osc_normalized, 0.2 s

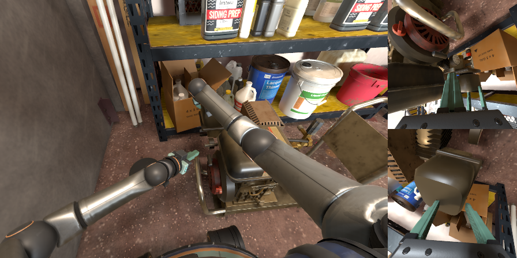R 700 -257 547, 51 -37 -77, 16 93 -34, 65. L 484 -136 480, 51 -69 -51, 81 59 0, 0. Camera 117 -22 1039, 66 -19 -73, -28 -96 0

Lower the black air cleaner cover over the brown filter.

[0.001, -0.002, -0.020, 0.000, 0.000, 0.000, -0.40, 0.000, 0.000, 0.000, 0.000, 0.000, 0.000, 0.99]
